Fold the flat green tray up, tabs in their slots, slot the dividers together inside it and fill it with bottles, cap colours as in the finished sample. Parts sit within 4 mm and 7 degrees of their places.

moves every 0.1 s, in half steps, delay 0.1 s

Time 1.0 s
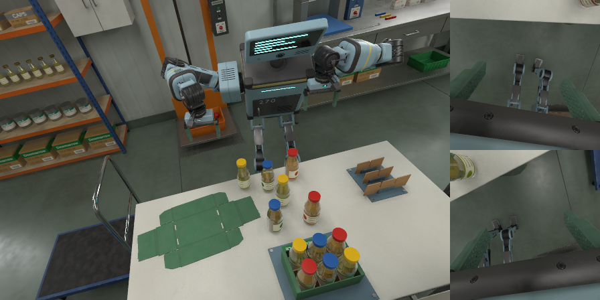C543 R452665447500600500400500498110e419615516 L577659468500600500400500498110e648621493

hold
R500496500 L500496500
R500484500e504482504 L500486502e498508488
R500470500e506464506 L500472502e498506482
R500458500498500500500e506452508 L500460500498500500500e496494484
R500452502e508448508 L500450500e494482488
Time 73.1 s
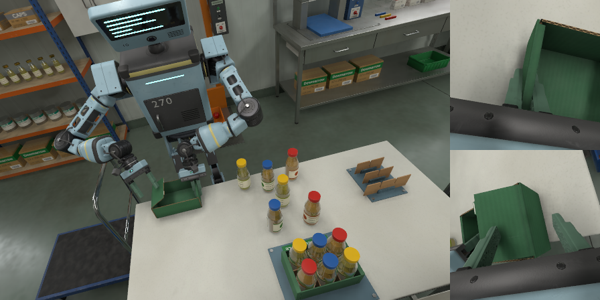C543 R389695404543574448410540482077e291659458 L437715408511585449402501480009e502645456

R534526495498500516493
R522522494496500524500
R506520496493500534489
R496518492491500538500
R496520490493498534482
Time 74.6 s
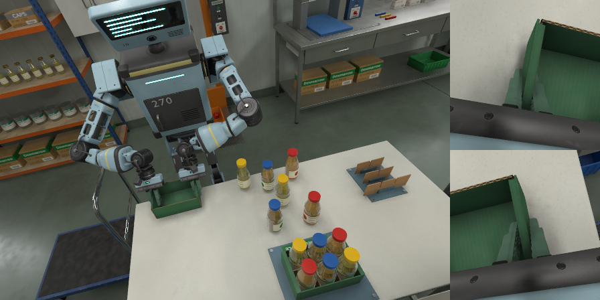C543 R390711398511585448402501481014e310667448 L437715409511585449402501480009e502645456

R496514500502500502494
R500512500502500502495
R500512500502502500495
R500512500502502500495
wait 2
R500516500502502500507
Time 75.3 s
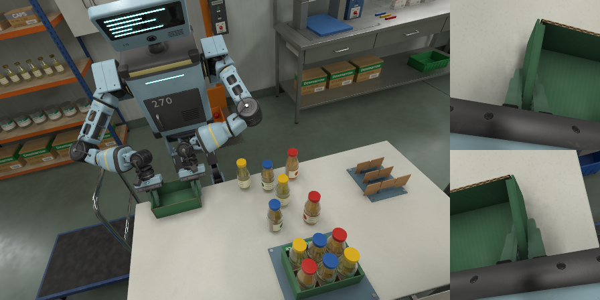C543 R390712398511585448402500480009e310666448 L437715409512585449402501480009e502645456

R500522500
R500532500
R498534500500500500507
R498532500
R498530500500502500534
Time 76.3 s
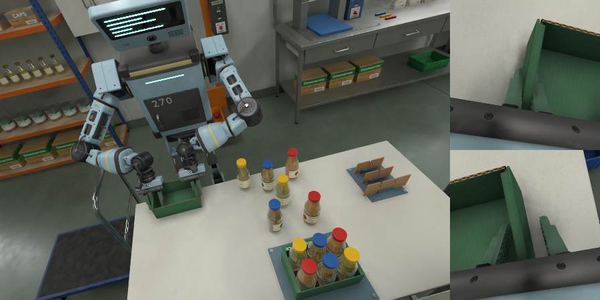C543 R390715398510587451402501481044e310667448 L437715409512585449402501480009e502645456

R494522494490504506500
R490522494488508510500
R486520494488510512500
R488520494488510510500
R490520494488508508500
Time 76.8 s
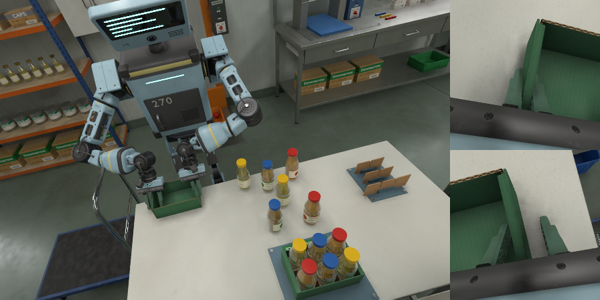C543 R388715398502585448401493485044e312668448 L437715409512585449402501480009e502645456

R496516496492504502500
R502512498496500496500
R506504500498496490500
R510496500500492488500
R508492502500492488500
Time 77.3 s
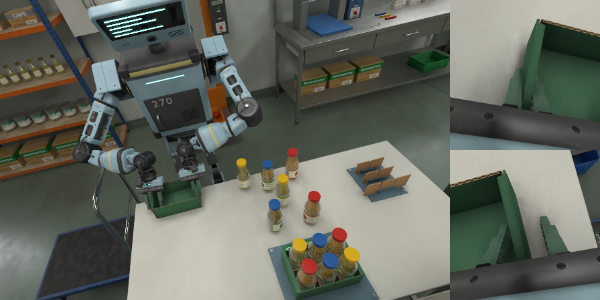C543 R388714398504585448401495484044e312668448 L437715409512585449402501480009e502645456

R506488500500496490500
hold
R502500500500498498500
hold
hold
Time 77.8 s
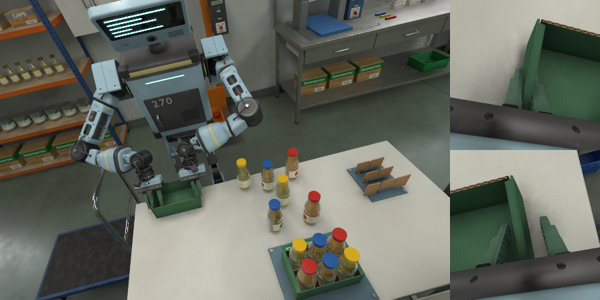C543 R389712398511585449402501481044e310667448 L437715409511585449402501481009e502645456

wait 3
R500504502
hold
R500504500
hold
hold
R500490502
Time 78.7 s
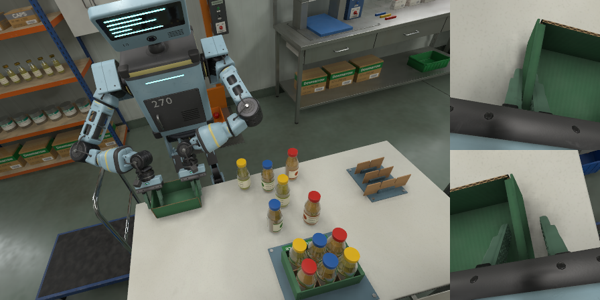C543 R389713398511585449402501481044e310667449 L437715409511585449402501481009e502645456

R500478504 L500504500
R500458506e496482488
R498444510e496476484
R498436510
R498438510
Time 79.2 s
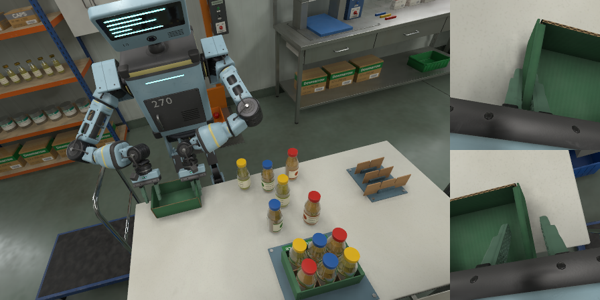C543 R389703400511585449402501481044e309664447 L437715409511585449402501481009e502645456

R498452508 L508504496
R500468504502502500500 L516504490
R506480502502502494500 L528504480
R512482502502504486500 L540504473
R518480506506506476500 L546504471
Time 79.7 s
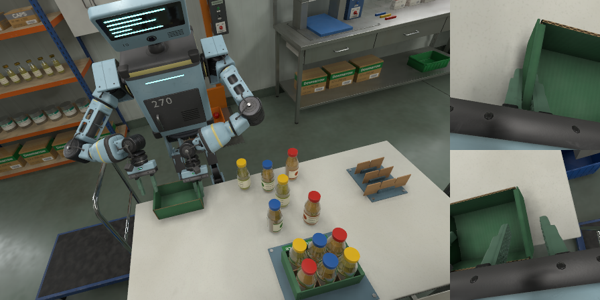C543 R389692402513585449402504482044e308661444 L441715406511585449402501481009e504645457

R522474508508508468503 L544504473500498500500
R524470506509508464500 L534504479
R524468506511508464500 L524504484500498500521
R524468508513508466500e486498510 L514504492
R524468508513508466500 L506500496
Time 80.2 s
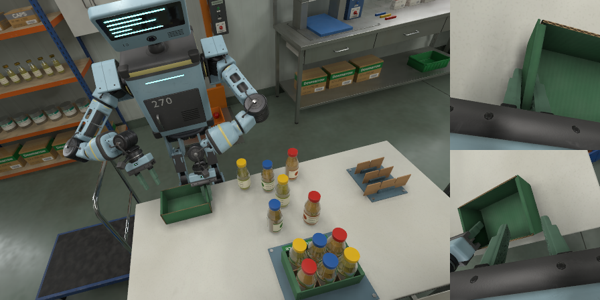C543 R395684404535582455407534490047e305662447 L450716400511585449402501480019e509643459

R524466508515508466500 L500480500e502482496
R524468510517506466500 L500462504
R524466508514506468500 L500434506
R524468508516506468503 L500420510502500500500
R524466510518504468500 L500426508e512458496
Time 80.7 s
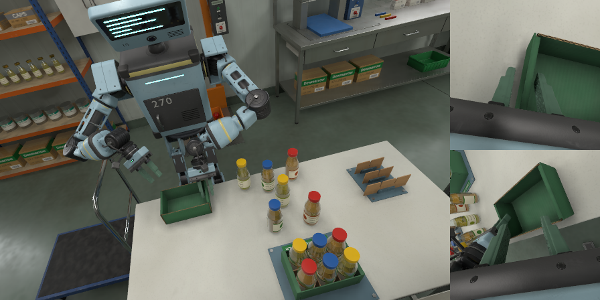C543 R402675406556574463421562503047e303663450 L450705401511585449402501480030e511639459

R522466510520504468500 L500448506502502498503e506466496
R522466508520504468500 L504464504504504494500e504474498
R524466508520504470500 L510470504506510490505e504472498
R524468508522502470500 L518464506510518484500
R522466508522502470500 L524454508514524480506
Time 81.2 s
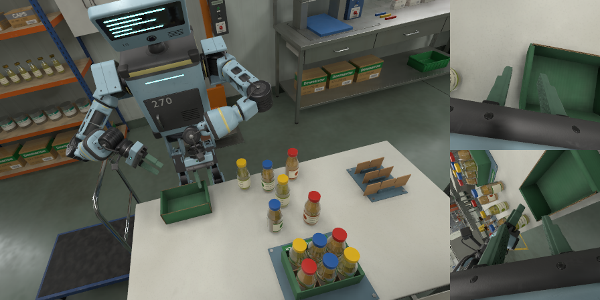C543 R408666409575561474442580519050e303665452 L451692403513587452401507486038e514629458

R522464510522500472500 L526446508516526480500
R522464512524500472500 L526448508516526480506
R522464508526500472500 L526448508516526480500
R520466508526498474503 L526450510518526480503
R520464510526496474500 L528456510518526480500
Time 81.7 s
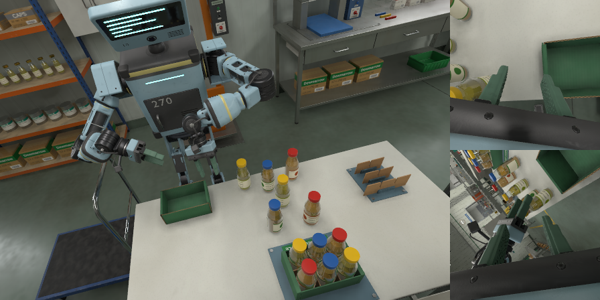C543 R414656412589543486465585538051e306669453 L458678405519590461404525512053e516617459

R520464510526496474500 L530466508518526482500
R522464510526496474500 L532478510520526482500e506470506
R520464510526494476500 L534488511520526482500
R520464510528492478500 L536496511520526484500
R520464510528492478500 L536500511520526486500
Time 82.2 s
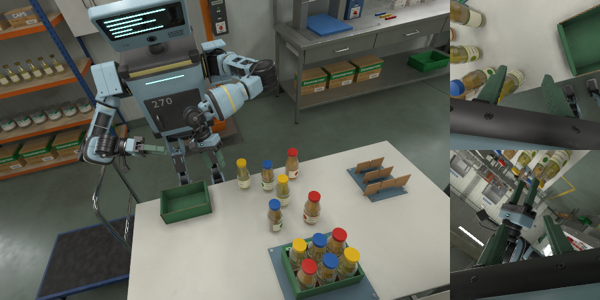C543 R419646415597524499481579558053e311674453 L467671408526593473416535541053e518609461

R516470508522494482500 L536502513520528486500
R510480506516496488500 L536502513520528486500
R504490502508498494500 L536500513522528486500
L536500511522528488500
L536500511522526490500
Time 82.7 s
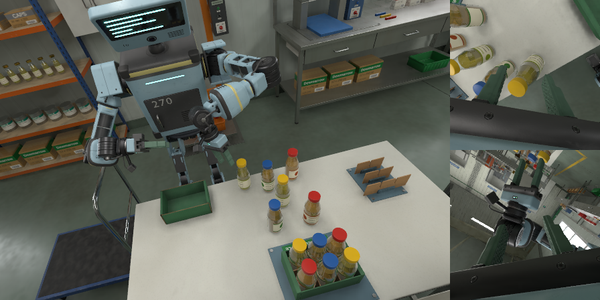C543 R422640416599512506487571569053e316676452 L476671411532594485434534568053e521608463

L536500513522526490500
L536500513522528490500e506490508
L536500511524528490500e504488506
L536498511524526492500
L534502513524526492500
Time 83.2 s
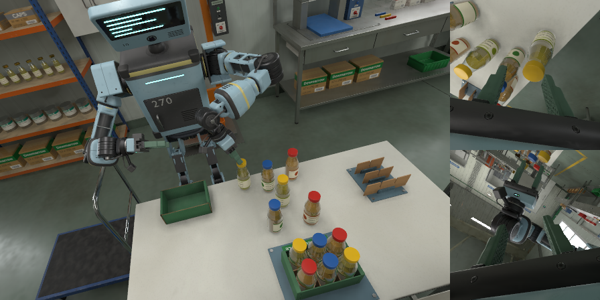C543 R422640416599512506487571569053e316676453 L486671415537593496457521588053e524606466

L536500513524528494500
L534500513524526494500
L528500508520520496500
L520498506514514498500
L510500504506508498500
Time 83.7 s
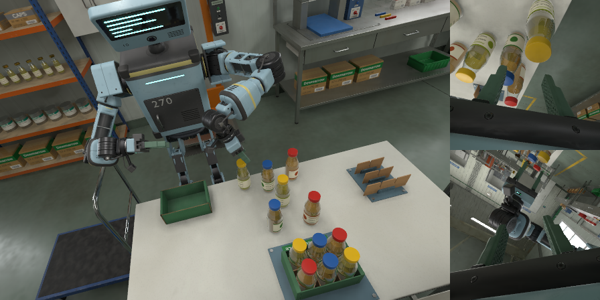C543 R422640416599512506487571569053e316676453 L495671418542591507478503597053e525606467

hold
L500500500500500500500
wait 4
R500498500 L500498500
hold
hold
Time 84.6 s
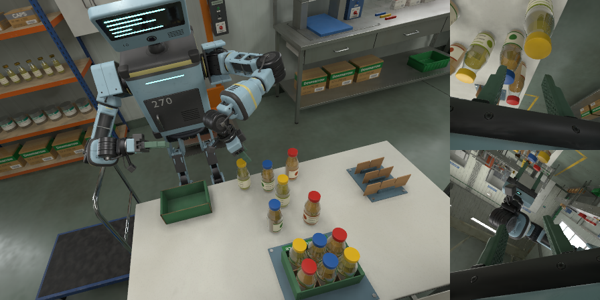C543 R422640416599512506487571569053e316676453 L496671418542590508480501598053e526606467

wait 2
B500503500
B501506500
B502508500
R504500500 B502511500
B503514500
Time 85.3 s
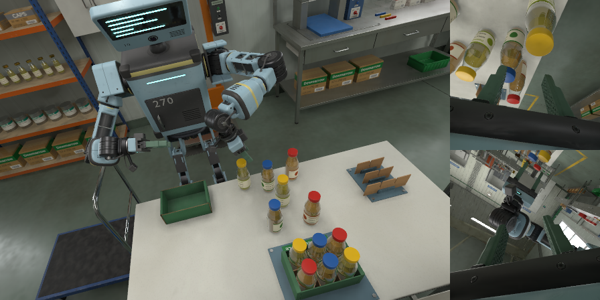C543 R424640416599512506487571569053e318676452 L498670418542590508480501598053e528606467

L500500500 B503517499
B503519499
B504521499
B505523500
B505526500
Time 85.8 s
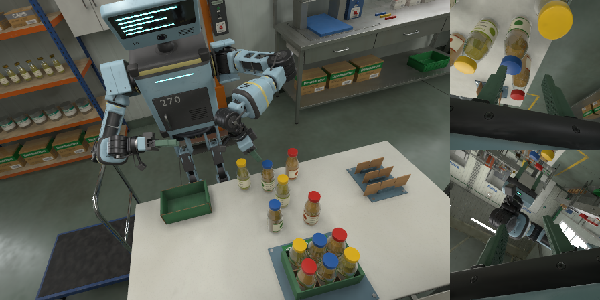C543 R433640417599512506487571569053e328676453 L507670418542590507480501598053e537606467

B505528500
B506530499
B506532499
B506534499
B506535499
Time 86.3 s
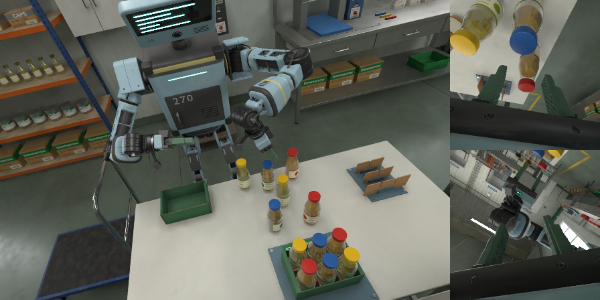C543 R449640416599512506487571569053e344676453 L523670418542590507481501598053e553606467

B507536499
B507537500
B507538500
B507539499
B508539499
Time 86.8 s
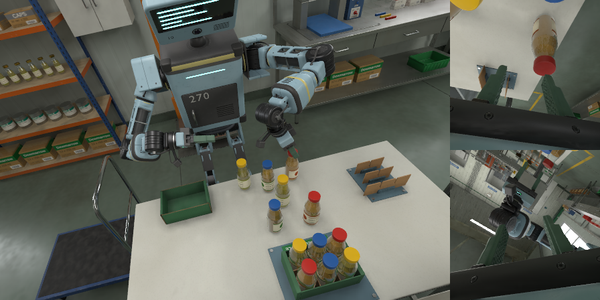C543 R469640416599512506487571569053e364676453 L543670418542590507481501598053e573606467

B508540499
B508540499
B507540499
B507539499
B507539499
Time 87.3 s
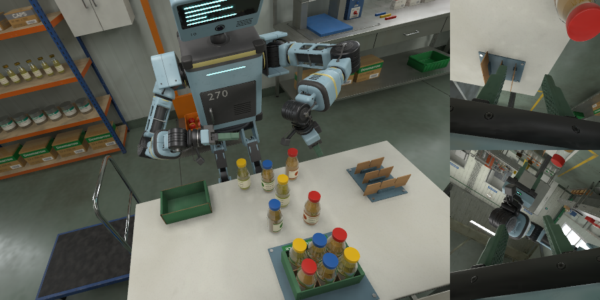C543 R491640416599512505488571569053e386676453 L565671417542590507481501598053e595606466

B507538499
B507537500
B507536500
B507535499
B506534499
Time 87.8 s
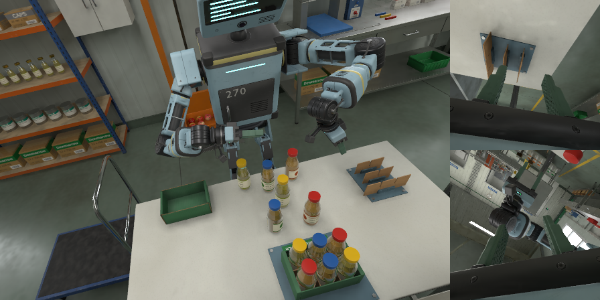C543 R512640416599512505488571569053e406676454 L585670417542590507481501598053e616606466

B506532499
B506530499
B505528499
B505526500
B505524500
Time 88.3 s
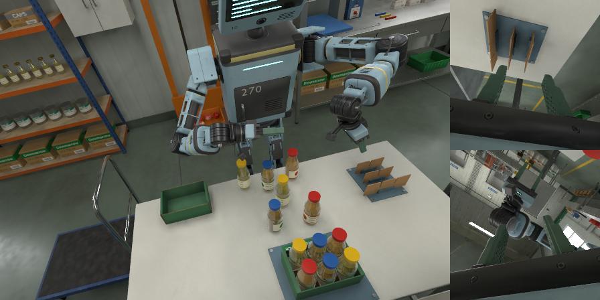C543 R529640416599512505488571569053e423676454 L602671416542590507482501598053e633606465

B504522500
B503519499
B503516499
B503514500
B502512500
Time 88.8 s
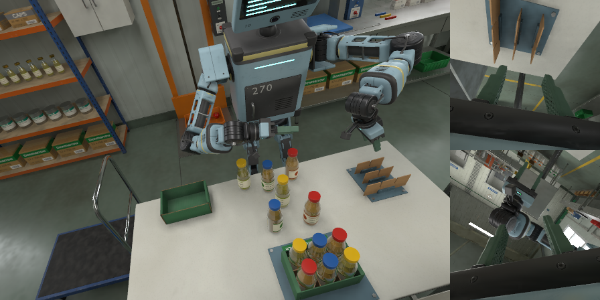C543 R540640416599512504488571569053e435676454 L614671416542590507482501598053e645606465

B501509500
B501505500
B501502500
hold
hold
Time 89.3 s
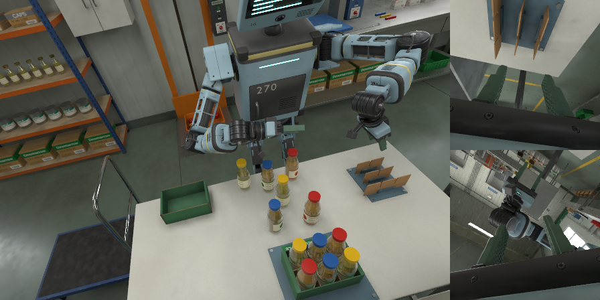C543 R544640416599512504488571569053e439676454 L618670416542590507482501598053e649606465

hold
L502506502
L502534506
L502568510500498500500
L500590508
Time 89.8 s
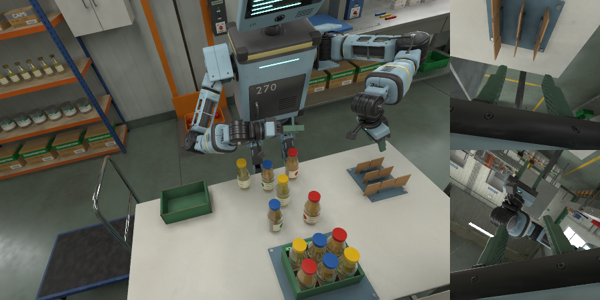C543 R544640416599512504488571569053e439676454 L618673417542590507482501598053e649607465

L500594502500498500500
L500578500e492534490
L500554500
L498526500
hold
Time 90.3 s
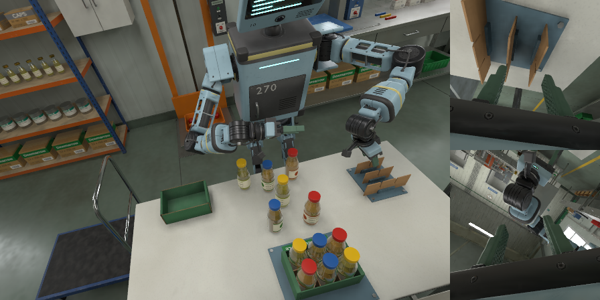C543 R544640416599512504488571569053e439676454 L618695418542590508481501598053e648618463

L500500500
hold
L502502498500500500497
L506506490
L510514480500500500490
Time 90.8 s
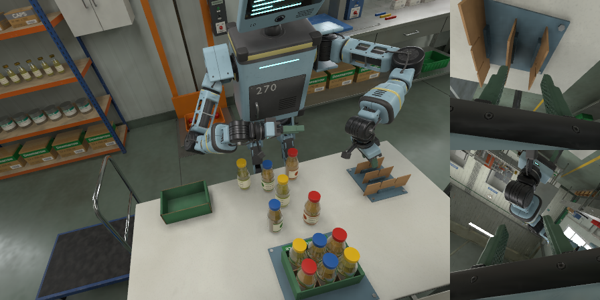C543 R544640416599512504488571569053e439676454 L618696417542590507481501598050e648618463

L518524470502500502500
L525532464502500502491
L524538474
L520542490500500500497
L516534500
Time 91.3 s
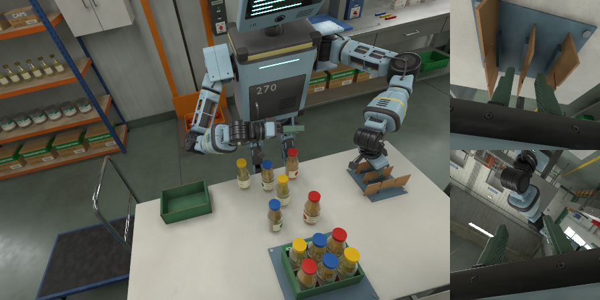C543 R544640416599512504488571569053e439676454 L624704411541591509480500598028e645623461

L512522502
L506510500
hold
hold
L500500500500500500472
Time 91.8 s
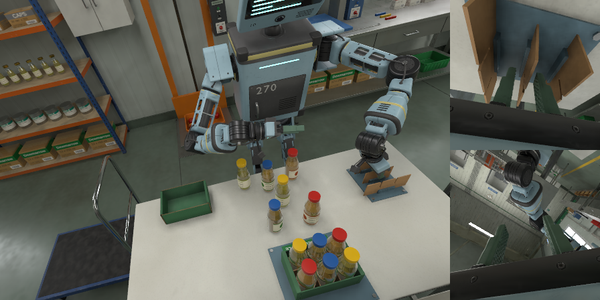C543 R544640416599512504488571569053e439676454 L626708411541591509480500598028e646626461

hold
hold
hold
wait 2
L500498500
L500486500
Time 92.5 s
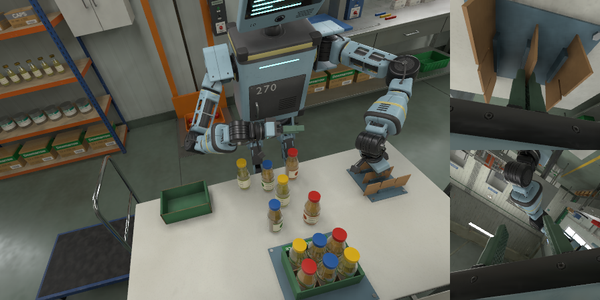C543 R544640416599512504488571569053e439676454 L626708411541591509480500598002e646626461

L500472500
L500466500e502476502
L498466500
L490474500498502504500
L482484504496506512500
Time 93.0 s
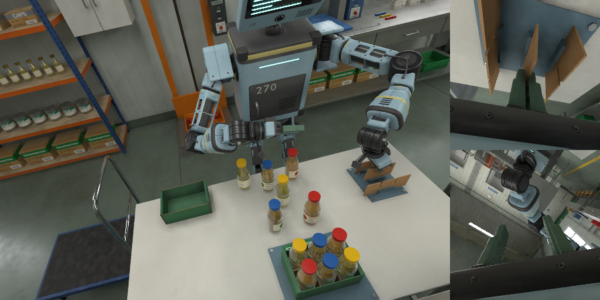C543 R544639416599512504488571569053e439676454 L626701411541591508480500598002e647621462

L472480504492508522500
L464476505488510528500
L458472507486512530500
L456472507486512532500
L456472505488512532500
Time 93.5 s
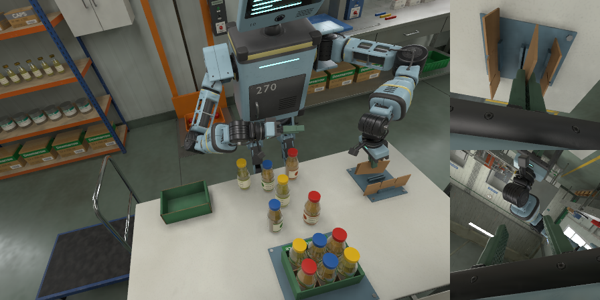C543 R544640416599512504488571569053e439676454 L617695412523597497488506599002e654619468

L458472505486514530500
L458470505484514530500
L456468507486512530500e525496532
L456468507486512530500e524498530
L458468505484512530500e524502532
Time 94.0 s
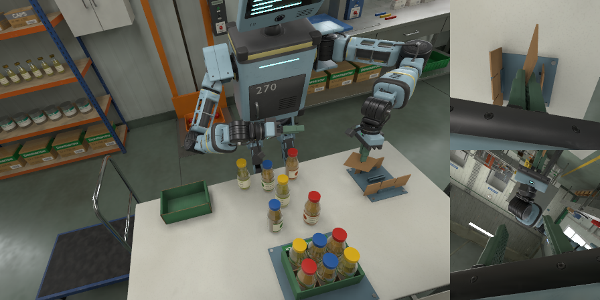C543 R544640416599512504488571569053e439676454 L605688414494598483497517598002e662619477

L458470507484512528500
L458464507482512528500
L458468507482512528500
L458468507482512530500
L456466507482512530500
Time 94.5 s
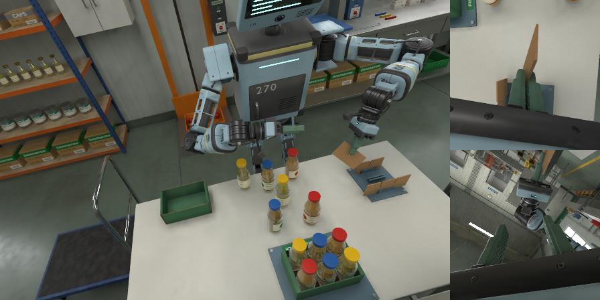C543 R544640416599512504488571569053e439676454 L594679415466589469501533594002e667620486

L458464507482510528500
L458464507480510528500
L458466507480510528500
L460464507480510528500
L460464507480510528500
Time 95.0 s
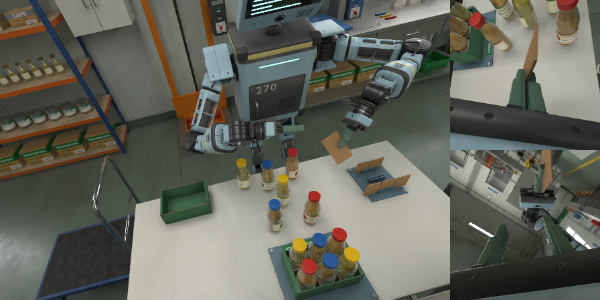C543 R544640416599512504488571569053e439676454 L582669417441570460500550587002e670624492

R506500500500498500500 L460464509480510528500
R512500500500496500500 L462464509478508528500e504510510
R510498502 L462462509478508528500
L464462509480508526500
R500498500 L470470508484506520500
